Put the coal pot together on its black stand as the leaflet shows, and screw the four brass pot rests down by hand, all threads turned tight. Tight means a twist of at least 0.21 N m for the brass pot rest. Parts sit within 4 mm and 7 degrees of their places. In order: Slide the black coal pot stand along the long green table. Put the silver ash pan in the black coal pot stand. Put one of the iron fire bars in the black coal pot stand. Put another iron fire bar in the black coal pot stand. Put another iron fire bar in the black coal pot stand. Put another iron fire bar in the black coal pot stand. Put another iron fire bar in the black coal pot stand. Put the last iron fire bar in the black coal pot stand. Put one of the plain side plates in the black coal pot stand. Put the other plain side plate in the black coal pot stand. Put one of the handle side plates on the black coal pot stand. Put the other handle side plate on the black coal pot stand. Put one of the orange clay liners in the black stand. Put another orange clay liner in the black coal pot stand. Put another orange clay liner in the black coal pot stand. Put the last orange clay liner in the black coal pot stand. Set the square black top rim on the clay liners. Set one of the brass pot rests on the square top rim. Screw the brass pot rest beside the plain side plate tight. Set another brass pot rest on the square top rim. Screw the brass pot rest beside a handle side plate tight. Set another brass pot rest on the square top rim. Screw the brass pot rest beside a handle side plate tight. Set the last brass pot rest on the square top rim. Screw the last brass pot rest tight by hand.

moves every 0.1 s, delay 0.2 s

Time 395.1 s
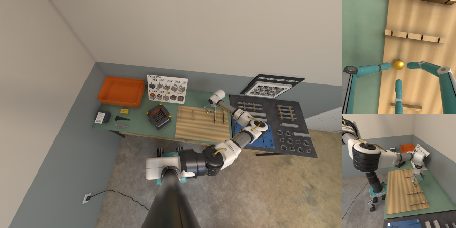C567 R599776377500600500452500412041t500473700i524513700m476513699e629672295

hold
R499506499
R499514499
R498523499500501500500
R498527500
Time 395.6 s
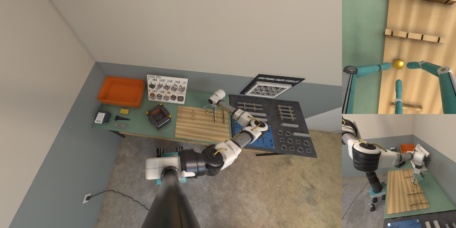C567 R599777377500600500452500412041t500473700i524513700m476513699e628672296

R499526499
R499522499
R499513499
hold
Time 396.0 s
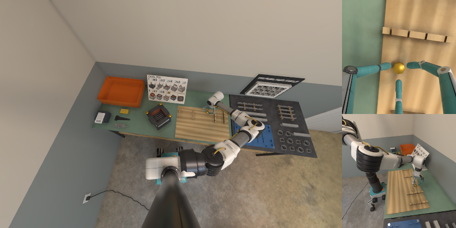C567 R599785377500600500452500412041t500473700i524513700m476513699e626676297

R499501499
Rt500503500i497499500m502499500
Rt500505500i495498500m504498500
R499499499t500505500i495498500
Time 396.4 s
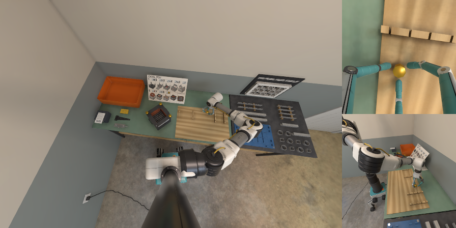C567 R599788377500600500452500412041t500473700i524513700m476513699e626677298

Rt500505500i496497500m504498500
Rt500505500i496497500m504498500
Rt500505500i500499500
Rt500500499m504498501
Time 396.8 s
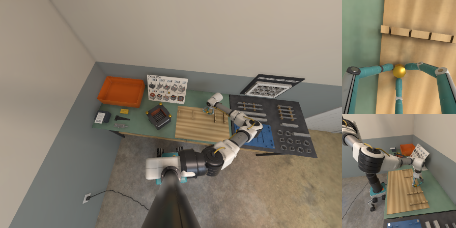C567 R599788377500600500452500412029t500480700i518511700m481511699e626677298

Rt500502499i497498499m501500500
Rt500507498i490495497m506496498
Rt500511497i486492495m510494495
hold
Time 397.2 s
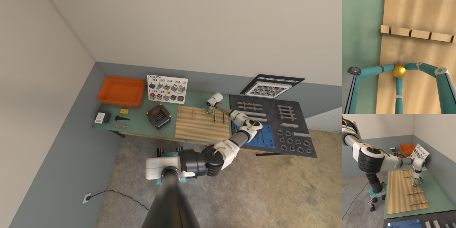C567 R599788377500600500452500412027t500481699i518511700m483510700e626677298

Ri488492496m511494496
hold
hold
R499491499
R499483499
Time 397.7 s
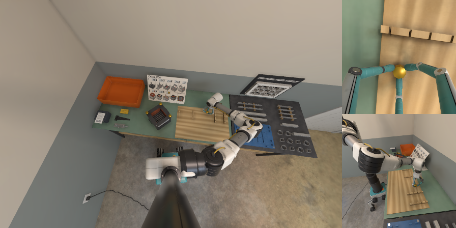C567 R599788377500600500452500412025t500482699i517510699m484510699e626677298

R495471498500498500500
R489462497500496500500e506484498
R475456496500489500500
R460455494500483500500t500510497i486491495m513492495
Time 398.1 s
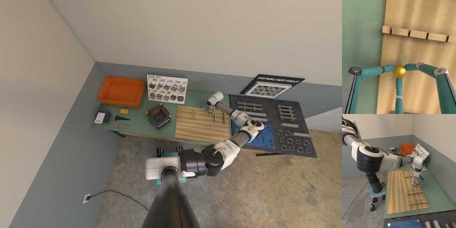C567 R598781377500600500453500412025t500482699i517510699m484510699e627674296

R448458491500477500500t500512497i484490495m515491495
R441461488500474500500i484490494
R438466486500472500500
R436468485499471500500
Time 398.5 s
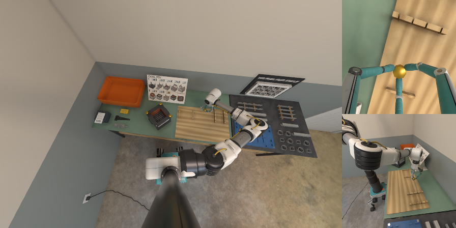C567 R583768375500600500474500403025t500482699i517510699m484510699e627670298

R435471484499471500500
R434473483499471500500e485498522
R434475482500471500500e484496523
R435476480500471500500
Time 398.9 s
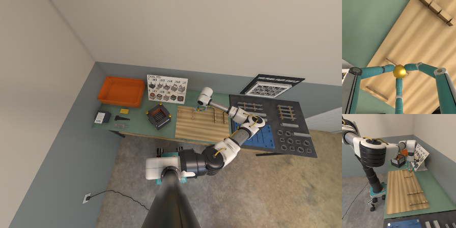C567 R563758371500600500506500400025t500482699i517510699m484510699e624669304

R435477479500470500500
R435479478500470500500
R435480477499470500500
R435481476499471500500
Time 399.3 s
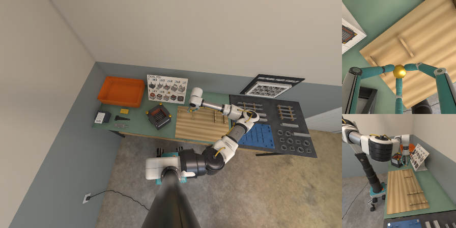C567 R542751365500600500539500408025t500482699i517510699m484510699e617669313

R435481475500471501500
R435482474500471501500e464497530
R435483473500470501500
R436484472500470500500
